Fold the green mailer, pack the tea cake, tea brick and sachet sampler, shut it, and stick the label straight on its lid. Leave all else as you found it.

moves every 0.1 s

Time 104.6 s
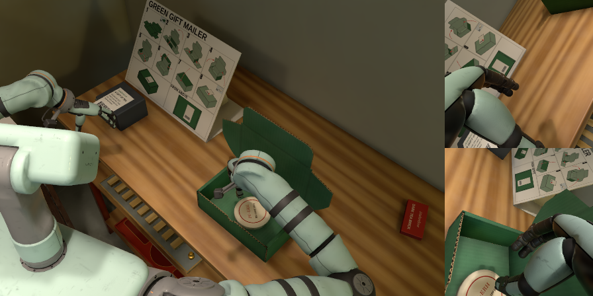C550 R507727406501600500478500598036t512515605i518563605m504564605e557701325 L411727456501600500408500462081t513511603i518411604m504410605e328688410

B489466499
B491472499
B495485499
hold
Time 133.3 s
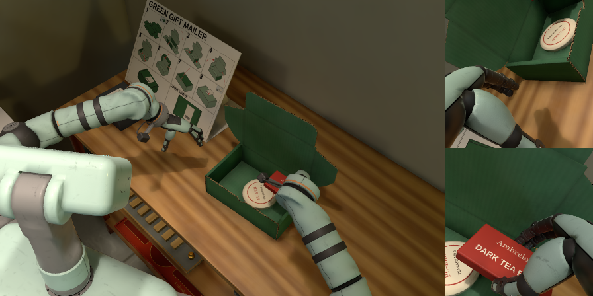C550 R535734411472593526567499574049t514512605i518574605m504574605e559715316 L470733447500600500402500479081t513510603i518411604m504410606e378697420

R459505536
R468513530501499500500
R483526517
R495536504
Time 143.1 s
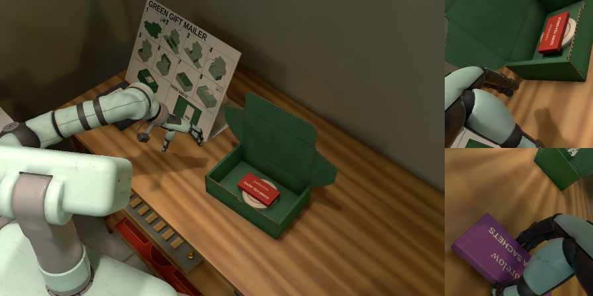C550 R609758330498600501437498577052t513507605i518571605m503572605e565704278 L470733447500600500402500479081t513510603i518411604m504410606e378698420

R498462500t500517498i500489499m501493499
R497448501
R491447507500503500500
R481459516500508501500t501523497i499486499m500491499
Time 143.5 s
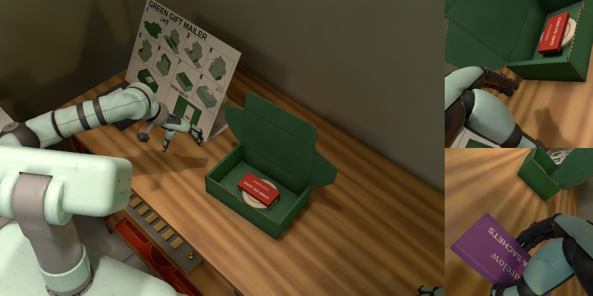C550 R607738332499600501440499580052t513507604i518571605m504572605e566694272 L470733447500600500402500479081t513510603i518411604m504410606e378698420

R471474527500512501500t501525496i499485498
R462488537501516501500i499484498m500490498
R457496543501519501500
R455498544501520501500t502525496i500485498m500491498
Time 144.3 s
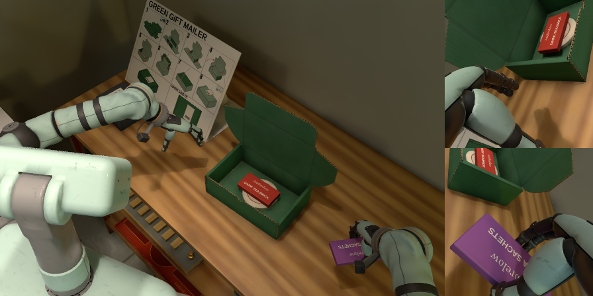C550 R572734370499600500491500600052t513506605i518570605m504571605e567687272 L470733447500600500402500479081t513510603i518411604m504410606e378698420

R453499545502520501500e506516539
R454499545502520501500e503528547
R454498546501520500500e499531556
R454497547501520499500e493531564
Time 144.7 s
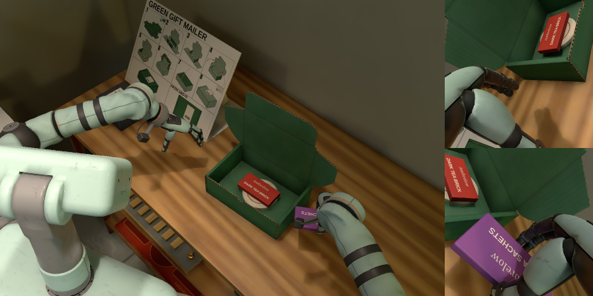C550 R553735390499600501521500598052t513507605i517571605m503571605e569696292 L470733447500600500402500479081t513510603i518411604m504410606e378698420

R453496547502520499500e485528569
R453497546501519499500e478523571
R453497546501519499500
R453498546501520499500
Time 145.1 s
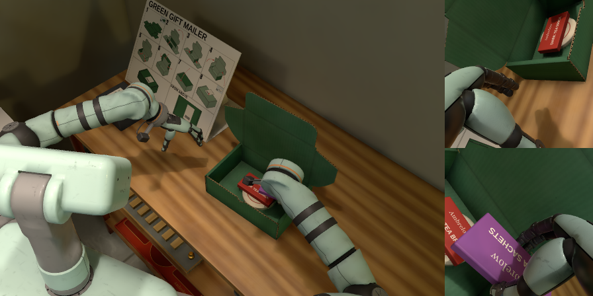C550 R534735411500600502549499587052t513507605i517571605m503571605e561706323 L470733447500600500402500479081t513510603i518411604m504410606e378697420

R457502542501518499500
R464508534501515499500
R476520522501510500500
R489533509501504500500
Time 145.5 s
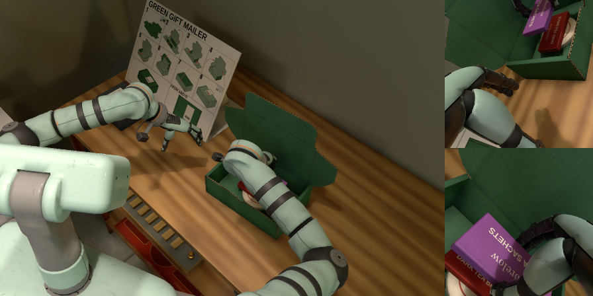C550 R521742425500600501565499576052t513507605i517571605m503571605e547710343 L469734447500600500402500479081t513510603i518411604m504410606e378697420

R497534501
R500525498
R500514499
R499507499
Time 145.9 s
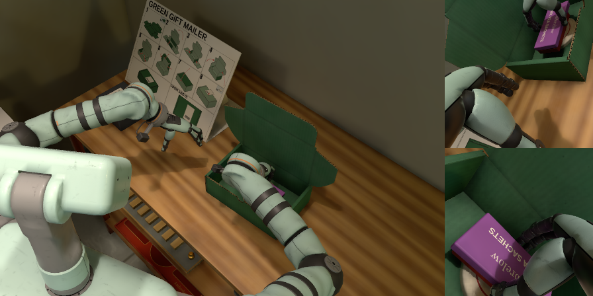C550 R521752425500600502565498576052t513507605i517571605m503571605e545715342 L469733447500600500402500479081t513510603i518411604m504410606e378697420

R499502499
Rt501524497i500486499
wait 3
Rt501525496i500485498m500491498
R501498499i500484498
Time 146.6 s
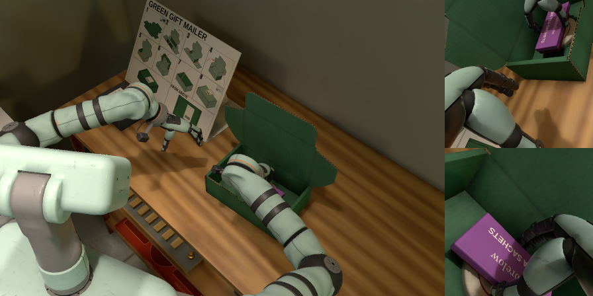C550 R521752425500600502565498576052t513507605i518571605m503571605e544715341 L469733447500600500402500479081t513510603i518411604m504410606e378697420

hold
hold
Ri500485498m500491499
hold
Rt500519498i500489499m500493499
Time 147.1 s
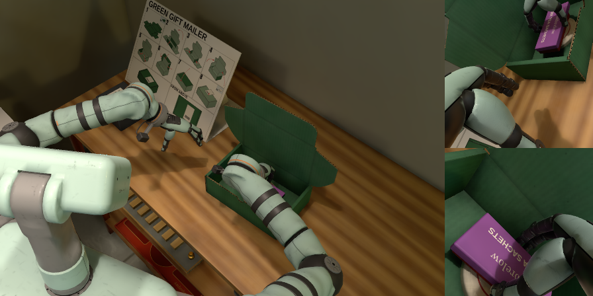C550 R521752425500600502565498576052t513507605i518571605m503571605e545715341 L469733447500600500402500479081t513510603i518411604m504410606e378697420

Rt500506500i500496500m500498500
Rt500499500i500501500m500501500
Rt500499500i500501500m500501500
Rt500499500i500502500m500502500
Rt500499500i500502500m500502500
Rt500495500i500506500m500506500
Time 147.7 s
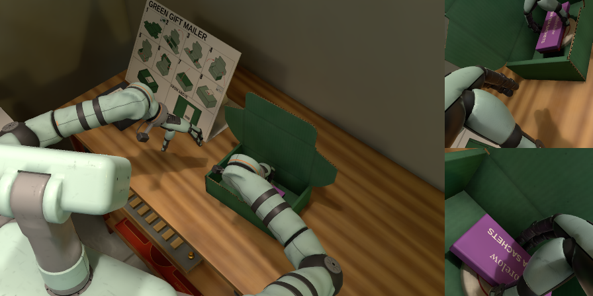C550 R521752425500600502565498576058t513503605i518574605m503574605e545715341 L469733447500600500402500479081t513510603i518411604m504410606e378697420

Rt500493500i500507500m500507500
Rt500495500
hold
hold
R500498499
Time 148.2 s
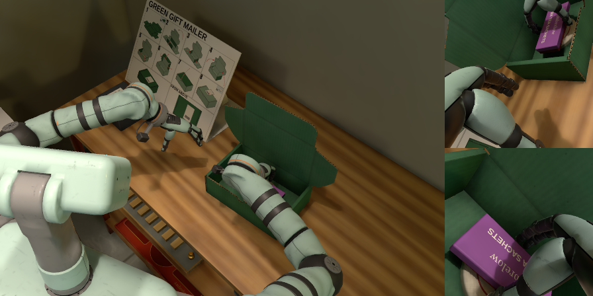C550 R521752425500600502565498576070t513498605i518580605m503581605e545715341 L469733447500600500402500479081t513510603i518411604m504410606e378697420

R500494499
R500477499
R501460497e507485506
R508460487500495500500
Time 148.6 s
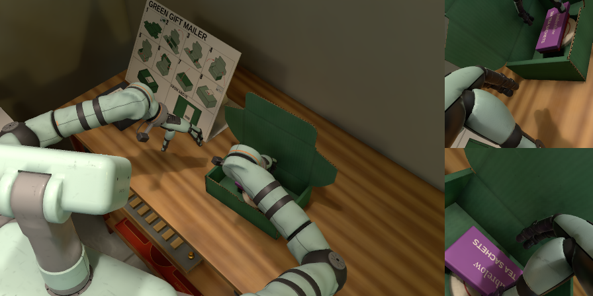C550 R522741424501600503564498577070t513498605i518580605m503581605e546712343 L469734447500600500402500479081t513510603i518411604m504410606e378697420

R516469476500490500500
R526482462500484500500
R534492452499480500500
R537496447499478500500
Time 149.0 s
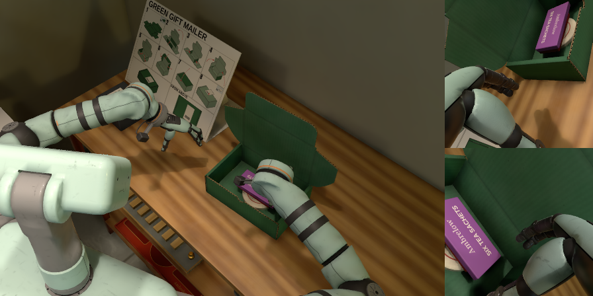C550 R534735406500600503543497590070t513498605i518580605m503581605e560707325 L469733447500600500402500479081t513510603i518411604m504410606e378697420

R538497446499477500500
R537497446499477501500
R535496449499478501500
R529496459500481500500
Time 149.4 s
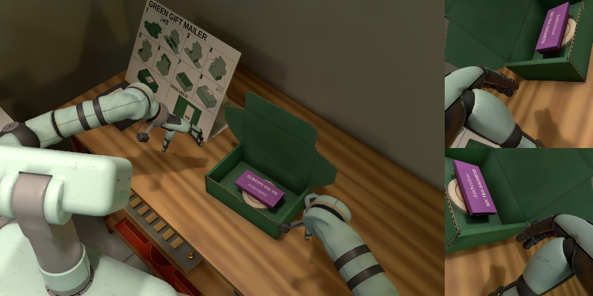C550 R549734384499600502510498599070t513498605i518580605m503581605e570695292 L470733447500600500402500479081t513510603i518411604m504410606e378698420

R521497470500487500500
R511498484500493500500
hold
R499499499499500500500
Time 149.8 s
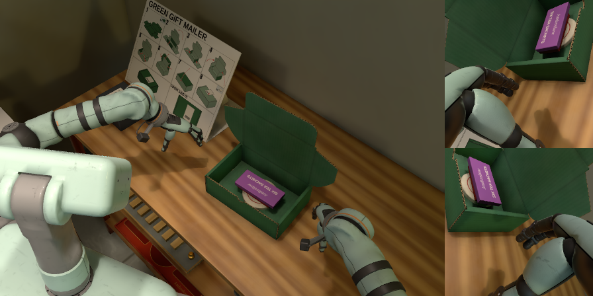C550 R553733378499600503501497600070t513498605i518580605m503581605e570688282 L470733447500600500402500479081t513510603i518411604m504410606e378698420

hold
Re499507502
Re496522501
Re492537502
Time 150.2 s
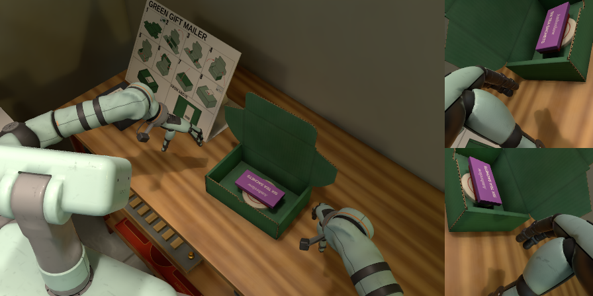C550 R553733378499600502501498600070t513498605i518580605m503581605e569692282 L470733447500600500402500479081t513510603i518411604m504410606e378697420

Re488544504
Re485546507
Re481546511
Re478545514
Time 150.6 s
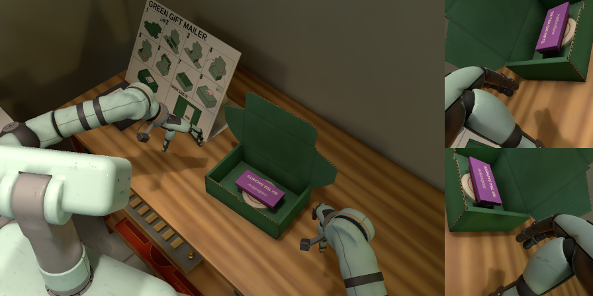C550 R553733378498600502501498600070t513498605i518580605m503581605e562711284 L470733447500600500402500479081t513510603i518411604m504410606e378698420

Re479538515
hold
hold
hold
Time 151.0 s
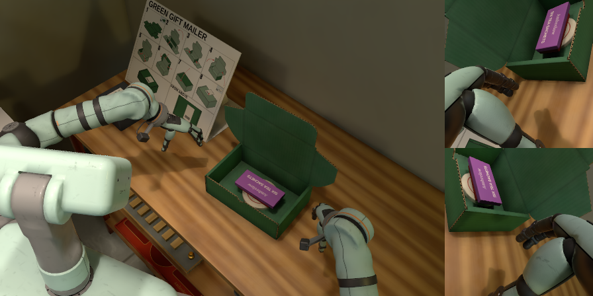C550 R553733378499600502501498600070t513498605i518580605m503581605e557721288 L470733447500600500402500479081t513510603i518411604m504410606e378698420

hold
Le503506498
Le505515496
L500499499e508521494
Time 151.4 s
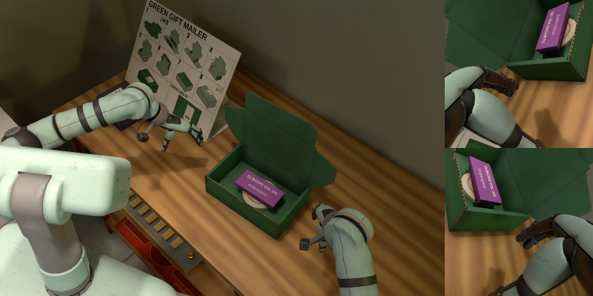C550 R553734378499600502501498600070t513498605i518580605m503581605e557721288 L470733447500600500402500479081t513510603i518411604m504410606e379700419

L500499499e508520494
Le505511496
hold
hold
hold
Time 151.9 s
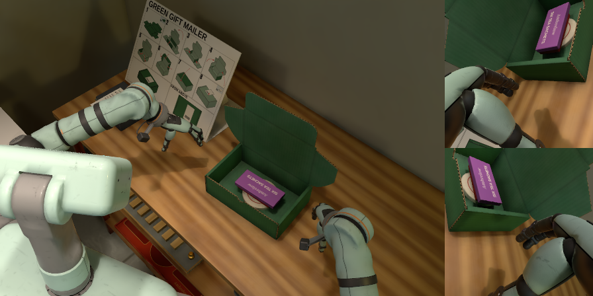C550 R553733378499600502501498600070t513498605i518580605m503581605e557721288 L470733447500600500402500479081t513510603i518411604m504410606e380706417

B501504492
B503514477
B505525460
B507531450
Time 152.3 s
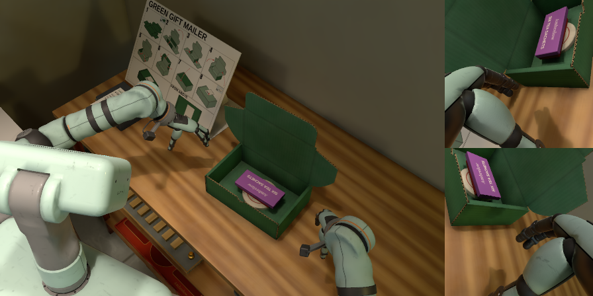C550 R553734373499600502508498600070t513498605i518580605m503581605e551721283 L475733447499600500401499486081t513510603i518411604m504410606e383706425

B507532450
B505527457
B503516473
L503497496501500500500
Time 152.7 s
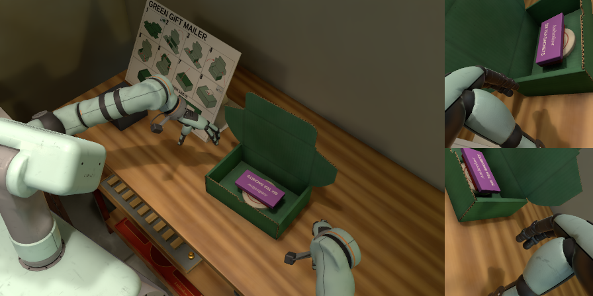C550 R549733367500600502521498598070t513498605i518580605m503581605e538721276 L481734450500600499400500498081t513510603i518411604m504410606e389706437

L504497495
hold
hold
hold
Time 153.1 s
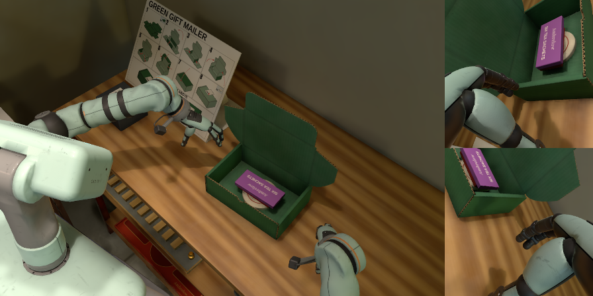C550 R551734365499600502521498598070t513498605i518580605m503581605e538721276 L483733449500600500400500498081t513510603i518411604m504410606e389706437

hold
hold
hold
R507493509505507507500t500502500i500498500m500498500 L502493506493491495500t500498500i500505501m500503499
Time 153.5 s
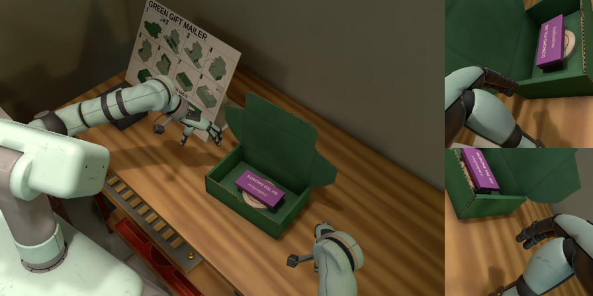C550 R551733366499600502521498598070t513498605i518580605m503581605e538721276 L482733449500600500400500498081t513510603i518411604m504410606e389706437

R513488520509513514500t500508500i500492500m500492500 L503488514486481490500t500493501i500511501m500508500
R514487524511515516500t500512500i500488500m500488500 L503487517484478488500t500489501i500515501m500512500
R515487524511516516500t500511500i500488500m500488500 L503488517484478487500t500486501i500512500m500512500
R515486524511516516500t500511500i500488500m500488500e497509522 L503488516484478487500t500487500i500512500m500512500
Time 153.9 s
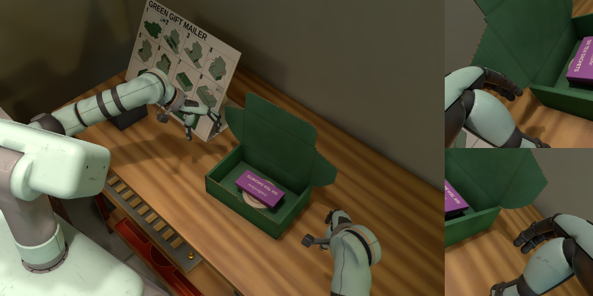C550 R557729376479596519543491590049t513508605i518569605m503570605e539722283 L485728456519596480407512466064t513500605i518425605m504421605e386708437

R514486523512516516500t500509500i500495500m500495500e495510523 L503488515484478488500t500489500i500512500m500512500
R514487523512516516500t500503500i500495500m500495500e495509521 L504487515485478488500t500488500i500510500m500512500
R515488523511516516500t500503500e496507522 L504488514485478488500t500495500i500505500m500510500
R514488523511516515500i500497500m500498500e495507523 L503489514484478488500t500496500i500503500m500505500
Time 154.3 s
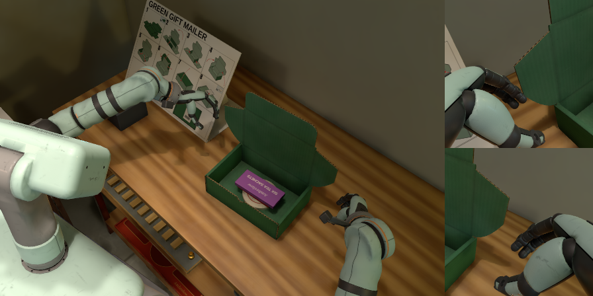C550 R564723387464583542565490575035t513515605i518562605m503563605e537726293 L488723462545583468426514434038t513487605i518437605m504435605e385711435

R514487523512516515500t500509498i499493499m500496499 L503488514484478487500t500497500i500501500m500503500
R514487523512516516500t500502500i500499500m500499500 L504488514485478487500t500501500m500501500
R513488523511516516500i500502500 L504488513485479488500t500495499i500504499m500503499
R510490519509513512500 L503491510488483490500t500498500i500501500m500501500
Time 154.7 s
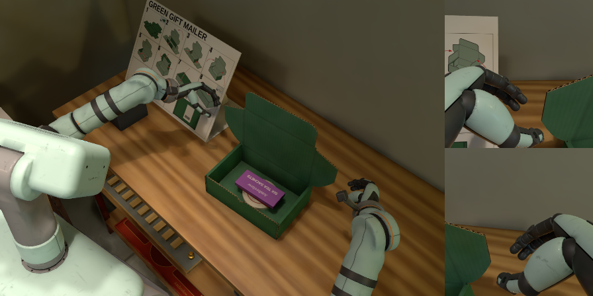C550 R570718398459565564582496557029t513519604i518560605m503561605e535728302 L491718469569565468454505411034t513485605i518439605m504438605e385715433

R506493513506510509500i500502500 L502493506491488493500t500495500i500502500m500501500
R503495506504506505500t500499500 L501495503496493497500t500499500i500498500m500499500
L500498500499497499500
Lt500501500
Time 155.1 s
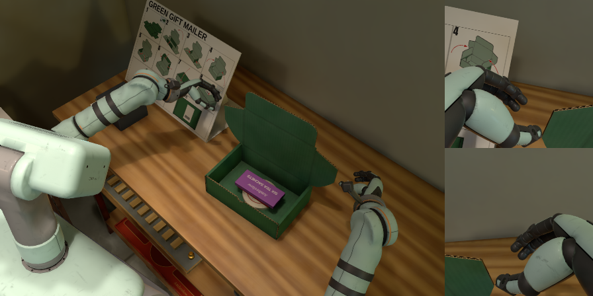C550 R572716402460557572587500549032t513517605i518562605m503561605e534729305 L492716471577557471465500406031t513482604i518439605m504439605e386717432

hold
hold
hold
R498498500
R498498501
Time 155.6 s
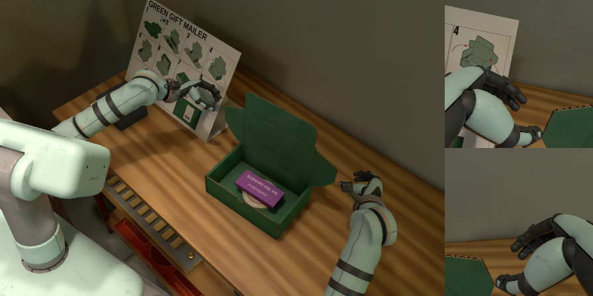C550 R572716402460557572587500549032t513517605i518562605m503561605e534729305 L492716471577557471465500406032t513483604i518438605m504438605e386717431

hold
hold
hold
R491499506 L507498493
R483499513 L515498488
